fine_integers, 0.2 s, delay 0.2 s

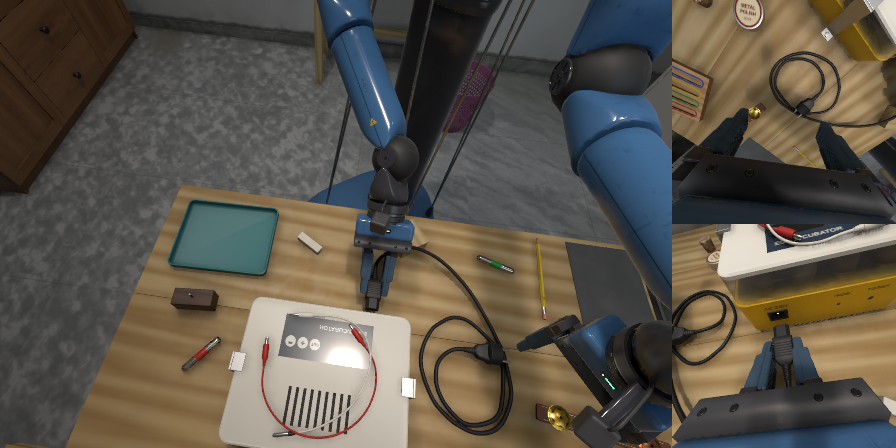R 450 148 52, 68 30 -67, 41 -91 0, 26. L 480 410 173, 3 1 -100, -54 -84 -2, 94. Base. Camera 666 175 628, -43 -23 -87, -53 85 4
44993,14848,5222,-26633,-5641,-11875,2573,47979,40972,17274,-29966,8875,-481,9400,0,0,0

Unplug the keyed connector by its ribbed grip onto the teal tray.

44717,14724,5317,-26622,-5649,-11881,124,47857,40908,17373,-29957,8873,-498,9400,28,21,1
